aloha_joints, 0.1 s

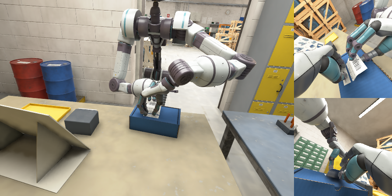R joints 40 10 -67 112 -81 -76 86, 595 140 126, 92 0 -40, 39 -21 90, 19, tips 21 35 153, 30 75 155, 5 75 154. L joints 85 50 -66 102 97 -65 -45, 671 144 100, 1 0 -100, -5 100 0, 18, tips 22 -40 153, 30 -79 155, 6 -78 155. Torso joints 459. Base. Camera 1319 291 498, -87 -23 -44, -28 96 6
[1.478, 0.881, -1.152, 1.776, 1.687, -1.140, -0.793, 0.15, 0.022, -0.040, 0.153, 0.030, -0.079, 0.155, 0.006, -0.078, 0.155, 0.695, 0.172, -1.166, 1.952, -1.417, -1.331, 1.502, 0.16, 0.021, 0.035, 0.153, 0.030, 0.075, 0.155, 0.005, 0.075, 0.154, 0.459, 0.000, 0.000, 0.000]

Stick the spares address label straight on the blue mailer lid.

[1.473, 0.881, -1.152, 1.772, 1.689, -1.136, -0.801, 0.19, 0.021, -0.035, 0.154, 0.030, -0.078, 0.154, 0.006, -0.078, 0.155, 0.698, 0.170, -1.163, 1.953, -1.413, -1.328, 1.498, 0.32, 0.021, 0.022, 0.153, 0.029, 0.085, 0.155, 0.005, 0.085, 0.155, 0.459, 0.000, 0.000, 0.000]
